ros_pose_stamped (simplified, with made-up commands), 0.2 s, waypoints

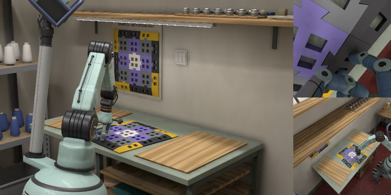R 337 304 17, -21 5 -98, -97 9 21, 31, tips 0 28 103, 18 11 147, -18 10 146. Base. Camera -1079 -1336 749, 71 66 -23, 68 -73 0
pose: {position: {x: 0.3372, y: 0.3041, z: 0.0174}, orientation: {x: 0.669, y: -0.735, z: -0.089, w: 0.063}}
gripper: {position: 0.0308}
thumb: {thumb_x: 0.0000, thumb_y: 0.0285, thumb_z: 0.1028}
index: {index_x: 0.0183, index_y: 0.0106, index_z: 0.1467}
middle: {middle_x: -0.0180, middle_y: 0.0101, middle_z: 0.1464}
base: {forward: 0.0000, left: 0.0000, turn_left: 0.000}

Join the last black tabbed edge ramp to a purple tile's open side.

pose: {position: {x: 0.3376, y: 0.3045, z: 0.0284}, orientation: {x: 0.666, y: -0.738, z: -0.085, w: 0.062}}
gripper: {position: 0.0306}
thumb: {thumb_x: 0.0000, thumb_y: 0.0283, thumb_z: 0.1010}
index: {index_x: 0.0184, index_y: 0.0108, index_z: 0.1466}
middle: {middle_x: -0.0178, middle_y: 0.0105, middle_z: 0.1472}
base: {forward: 0.0000, left: 0.0003, turn_left: 0.000}
